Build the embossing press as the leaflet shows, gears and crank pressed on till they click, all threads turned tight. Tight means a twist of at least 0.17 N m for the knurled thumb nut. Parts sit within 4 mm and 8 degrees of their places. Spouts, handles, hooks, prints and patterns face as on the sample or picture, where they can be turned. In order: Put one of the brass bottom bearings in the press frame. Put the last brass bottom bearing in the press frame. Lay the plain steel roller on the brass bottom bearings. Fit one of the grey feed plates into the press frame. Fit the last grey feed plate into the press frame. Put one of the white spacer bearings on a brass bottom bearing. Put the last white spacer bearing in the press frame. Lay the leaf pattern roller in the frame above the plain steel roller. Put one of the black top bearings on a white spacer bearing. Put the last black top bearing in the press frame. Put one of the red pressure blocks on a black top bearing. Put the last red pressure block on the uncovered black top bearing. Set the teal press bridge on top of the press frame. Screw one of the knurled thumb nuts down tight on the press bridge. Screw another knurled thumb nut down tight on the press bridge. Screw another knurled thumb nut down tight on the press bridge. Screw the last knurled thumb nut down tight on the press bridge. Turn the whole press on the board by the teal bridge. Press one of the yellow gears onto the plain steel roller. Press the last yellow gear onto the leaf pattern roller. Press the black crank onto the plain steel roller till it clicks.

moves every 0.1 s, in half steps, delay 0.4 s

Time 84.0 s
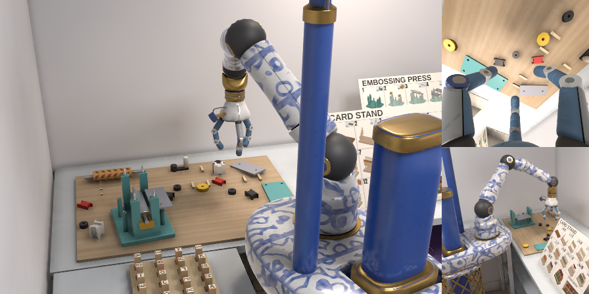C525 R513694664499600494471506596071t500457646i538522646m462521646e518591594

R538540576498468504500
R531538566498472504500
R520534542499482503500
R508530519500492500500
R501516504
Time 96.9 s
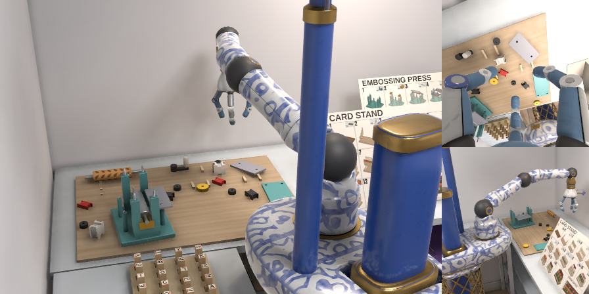C525 R513682698506600495580492441070t500457645i537521645m463521645e519621618

R500584500
R500562500
R501540502502500499500
R500522500
R498508501
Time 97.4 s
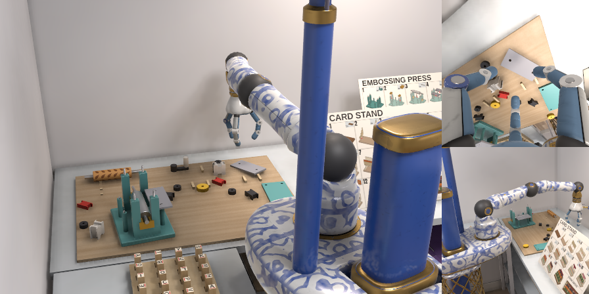C525 R518706704505600494569492428070t500457645i537521645m463521645e526636627

hold
hold
hold
hold
hold
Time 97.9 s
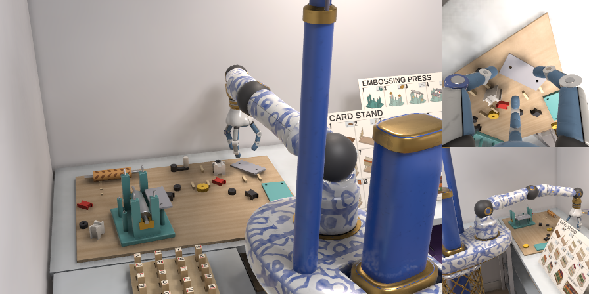C525 R518714704506600495569492428070t500457645i537521645m463521645e526641628

R501512497
R502528496e492518498
R502540496
R504546495
R504542495
R502530499
R500516500502500499500
R500506500
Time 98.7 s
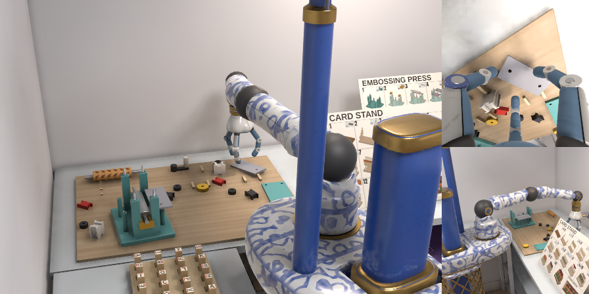C525 R518721703506600495569492428070t500457645i537521645m463521645e525644627

hold
R502502499
hold
Rt500499501
R500502500
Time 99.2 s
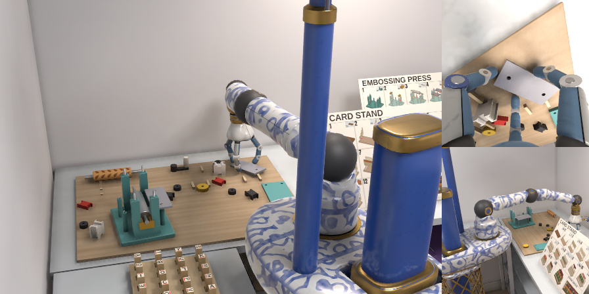C525 R519727703506600495569493428069t500457645i537521645m463521645e524647627

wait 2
R502506499502500503500t500502497i498499497m502499497
R502510499505500507500t500504494i496498494m504498494
R503510498t500504494i496498494m504498494
R502508499t500506494i501500500m501499498
R500504500502500499500t500504495i501501502m500501502
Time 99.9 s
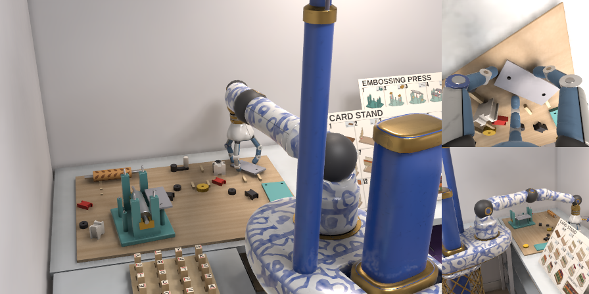C525 R518727703505600496569494428069t500458645i537521645m463521645e524647627

Rt500503500i495498499m504498499
Rt500502503i491495497m508496498
Rt500502503i490495496m509495497
Ri492496497m508496498
hold
